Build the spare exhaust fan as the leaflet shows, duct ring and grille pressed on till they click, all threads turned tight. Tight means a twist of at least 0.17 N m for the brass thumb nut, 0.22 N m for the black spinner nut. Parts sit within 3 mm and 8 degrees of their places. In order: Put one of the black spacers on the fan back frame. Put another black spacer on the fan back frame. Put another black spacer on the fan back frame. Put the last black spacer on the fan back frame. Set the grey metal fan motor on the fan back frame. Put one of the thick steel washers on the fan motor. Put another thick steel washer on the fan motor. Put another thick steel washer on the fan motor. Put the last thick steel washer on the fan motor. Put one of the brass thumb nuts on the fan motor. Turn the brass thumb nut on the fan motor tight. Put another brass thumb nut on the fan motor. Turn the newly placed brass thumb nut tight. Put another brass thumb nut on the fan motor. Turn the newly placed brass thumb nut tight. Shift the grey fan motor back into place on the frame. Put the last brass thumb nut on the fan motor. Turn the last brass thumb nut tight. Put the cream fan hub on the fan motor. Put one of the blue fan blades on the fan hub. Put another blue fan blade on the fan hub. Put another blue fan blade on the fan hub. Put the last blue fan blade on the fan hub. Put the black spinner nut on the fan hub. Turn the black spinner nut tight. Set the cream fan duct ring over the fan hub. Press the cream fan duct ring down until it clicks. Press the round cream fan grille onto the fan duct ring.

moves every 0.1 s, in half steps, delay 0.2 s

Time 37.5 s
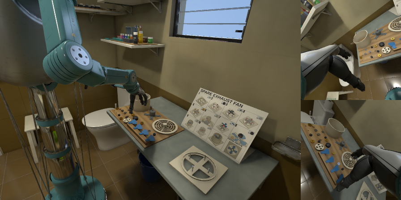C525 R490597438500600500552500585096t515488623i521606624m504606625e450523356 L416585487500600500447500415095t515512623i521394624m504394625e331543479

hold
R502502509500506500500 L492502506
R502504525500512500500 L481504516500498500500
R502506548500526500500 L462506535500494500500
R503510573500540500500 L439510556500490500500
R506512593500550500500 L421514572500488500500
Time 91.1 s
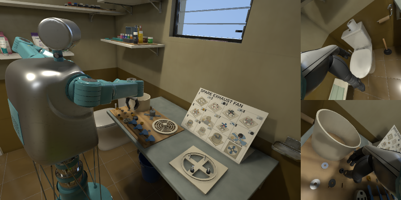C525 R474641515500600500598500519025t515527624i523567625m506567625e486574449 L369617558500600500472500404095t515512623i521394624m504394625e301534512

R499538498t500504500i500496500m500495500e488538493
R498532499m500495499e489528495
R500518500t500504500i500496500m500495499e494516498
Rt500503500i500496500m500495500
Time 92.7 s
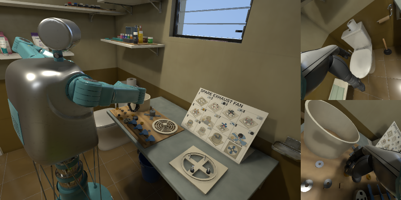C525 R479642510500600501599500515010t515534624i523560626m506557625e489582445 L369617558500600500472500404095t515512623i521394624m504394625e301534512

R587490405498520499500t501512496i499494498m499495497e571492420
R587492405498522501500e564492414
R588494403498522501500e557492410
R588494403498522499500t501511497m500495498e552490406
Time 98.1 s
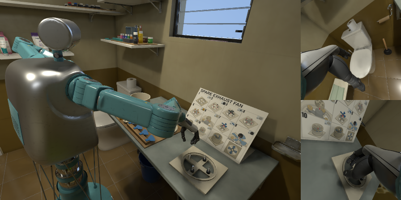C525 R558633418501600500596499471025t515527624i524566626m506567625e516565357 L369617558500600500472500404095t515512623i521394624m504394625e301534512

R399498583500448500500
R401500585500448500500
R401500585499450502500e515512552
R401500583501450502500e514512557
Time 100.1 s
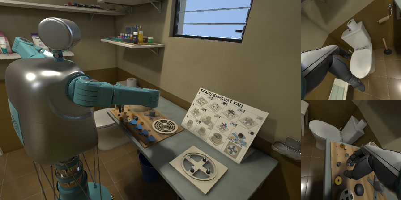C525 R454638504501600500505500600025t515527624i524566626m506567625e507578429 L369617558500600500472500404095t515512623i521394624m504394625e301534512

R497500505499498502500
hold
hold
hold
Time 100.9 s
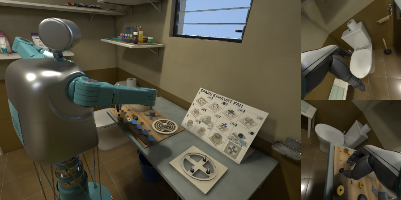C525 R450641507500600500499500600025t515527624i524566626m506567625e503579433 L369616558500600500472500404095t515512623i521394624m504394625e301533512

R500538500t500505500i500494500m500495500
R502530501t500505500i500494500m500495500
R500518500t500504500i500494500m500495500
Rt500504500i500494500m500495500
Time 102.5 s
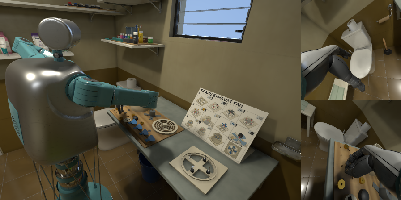C525 R455642503500600501502499600008t515534624i524557626m506558625e505581429 L369617558500600500472500404095t515512623i521394624m504394625e301534512

R590488410500516500500e550478391
R592492411498518499500e541478387
R592492411498518499500e530476382
R592496411498516499500e520476379
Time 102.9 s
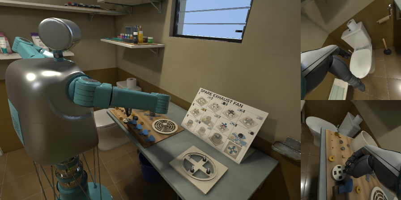C525 R473638486500600501513499599008t515534624i524557626m506558625e517576410 L369616558501600500471500404095t515512623i521394624m504394625e301533512

R592496413498516499500e510474378
R592498413498516499500e499472380
R592498413500516500500e488470383
R592498411500518500500
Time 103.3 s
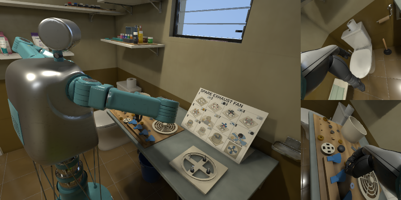C525 R493637467500600500525500597008t515534624i524557626m506558625e522571384 L369617558500600500472500404095t515512623i521394624m504394625e301534512

R590500410500518500500
R592500413498516499500
R592502413498516499500
R594502411500518500500
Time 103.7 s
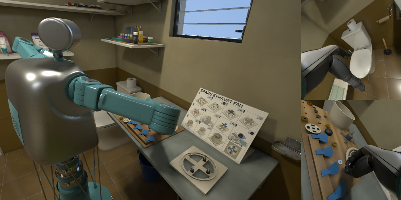C525 R512637448500600501537499593008t515534624i524557626m506558625e517565360 L369616558501600500472500404095t515512623i521394624m504394625e301533512

R592504411500518500500
R592504411498516499500
R592504413498516499500
R592504413500518500500t500511496m500494497
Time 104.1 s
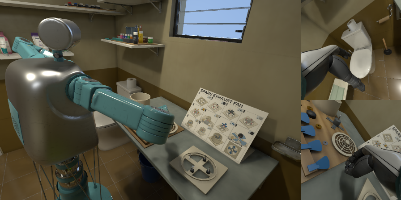C525 R532637430500600501548500588008t515534624i524557626m506558625e509561344 L369616558500600500472500404095t515512623i521394624m504394625e301533512

R592506413500518500500
R584506419498516499500
R570504432499512498500
R550504451501508498500
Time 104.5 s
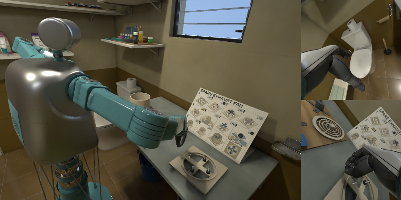C525 R551638412500600500559500581008t515534624i524557626m506558625e504558337 L369616558500600500472500404095t515512623i521394624m504394625e301533512

R531504469500506500500
R517502482
R511500490
R505500495
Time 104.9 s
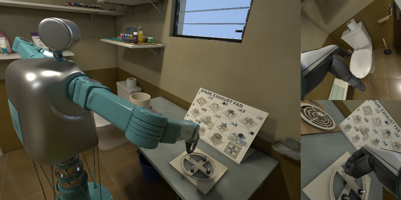C525 R561639403500600500563500578008t515534624i524557626m506558625e503558336 L369616558500600500472500404095t515512623i521394624m504394625e301534512

hold
hold
R498506501500502500500
R498512501
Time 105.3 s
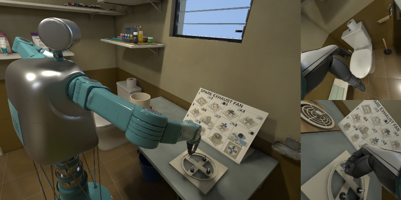C525 R562639402500600500563500578008t515534624i524557626m506558625e503558336 L369616558500600500472500404095t515512623i521394624m504394625e301534512

R498514501
R500512500
R500508500
hold
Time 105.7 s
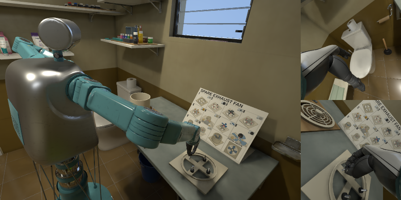C525 R561641402500600500564500577008t515534624i524557626m506558625e504558337 L369616558500600500472500404095t515512623i521394624m504394625e301534512

R500500500
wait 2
R500514500t501516494i498490496m500492496
R500528500t501518494
R500534500i497490496
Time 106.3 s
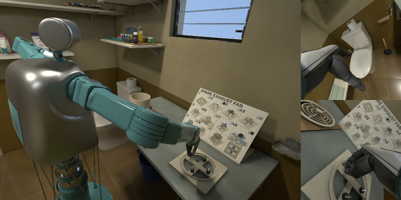C525 R561642402500600500564500577008t515534624i524557626m506558625e504558337 L369616558500600500472500404095t515512623i521394624m504394625e301534512

R500532500t501513496i498493497m500494497
R500522500t501504499i499498499m500498499
Rt501500500i500501500m500501500
R500502500t500499500i500501500m500501500
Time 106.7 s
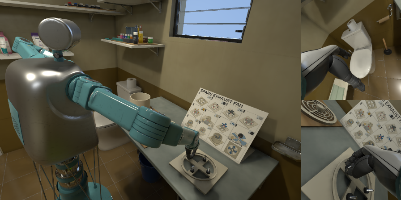C525 R561648402500600500564500577008t514534624i524556625m506558625e506560339 L369616558500600500472500404095t515512623i521394624m504394625e301534512

R500498500t500498500i500502500m500502500
R500486500t500498500i500502500m500502500
R500468500t500495500i500506500m500505500
R499444504i500507500m500505500
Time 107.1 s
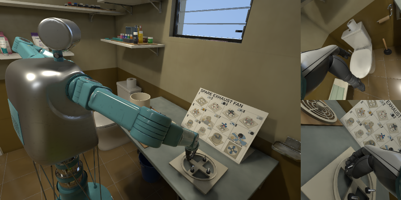C525 R561649402500600500564500577012t514532624i525558625m506560625e506560340 L369616558500600500472500404095t515512623i521394624m504394625e301534512

R494428515t501498500i500504500m500503500
R479440548500502500500t501495500i499507500m500506500
R465462584500506500500t501489500i499511500m500511500
R457478607500508500500t500484500i500516500m500515500
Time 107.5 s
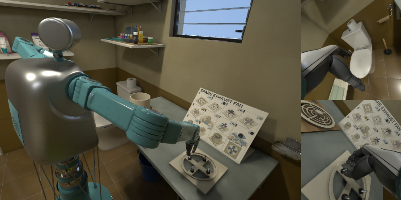C525 R561639403500600500564500577022t514528624i525565625m506565625e503557336 L369616558500600500472500404095t515512623i521394624m504394625e301534512

R455484614500508500500t500486500i500514500m500514500
R453488616500508500500t500492500
R453492616500508500500
R453494616502508501500e544518582
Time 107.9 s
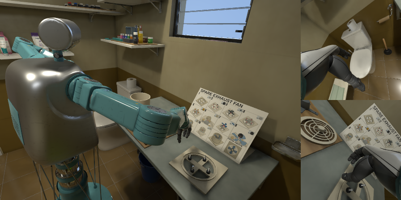C525 R552633423500600500567500574051t515514624i524580626m506579625e508560342 L369616558500600500472500404095t515512623i521394624m504394625e301534512

R453496614502508501500e541520594
R453496614500508500500
R451500613500508500500
R451500615500508500500
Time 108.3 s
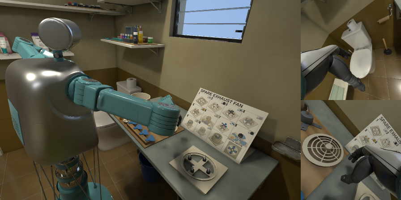C525 R542631447500600500572500570058t515510624i524583625m506583625e517564359 L369616558500600500472500404095t515512623i521394624m504394625e301534512

R451502615500508500500
R453504616500508500500e502516623
R453504614500508500500e492512622
R453504614501508498500e480514621
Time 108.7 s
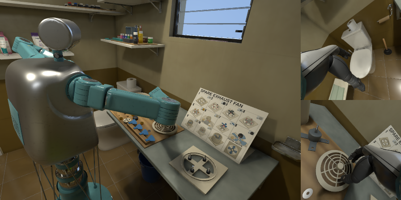C525 R532631471500600500576500565058t515510624i524583625m506583625e522570383 L369616558500600500472500404095t515512623i521394624m504394625e301534512

R451506613502508499500e470516620
R455506608502508501500
R459506599500506500500
R470504573501504498500
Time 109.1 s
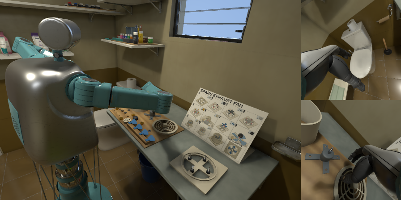C525 R522632495500600500580500561058t515510624i524583625m506583625e518573409 L369616558500600500472500404095t515512623i521394624m504394625e301534512

R480504544
R492502521
hold
hold
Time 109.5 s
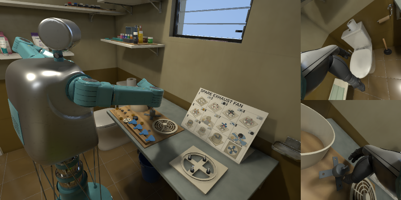C525 R515633511500600500582500558058t515510624i524583625m506583625e510575425 L369617558500600500472500404095t515512623i521394624m504394625e301534512

hold
R501514498
R501528498
R499538498
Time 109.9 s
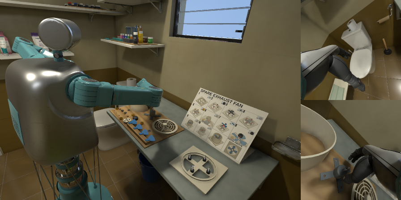C525 R515633512501600500582499558058t515510624i524583625m506583625e509575426 L369616558500600500472500404095t515512623i521394624m504394625e301534512

R499542498t500504500i500497500m500497500
R501538498t500506500i500495500m500495500e493512502
R501532498t500506500i500495500
R500516500t500505500i500495500m500495500
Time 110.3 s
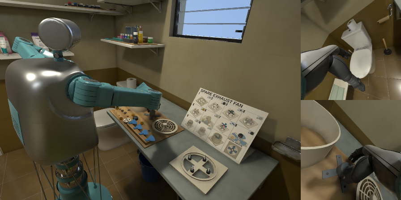C525 R515641512500600500582500558055t515512624i524582625m506582625e508579426 L369616558500600500472500404095t515512623i521394624m504394625e301534512

R500506500t500504500i500495500m500495500
Rt500504500i500495500m500495500
Rt500499500i500495500m500495500
Ri500495500m500495500
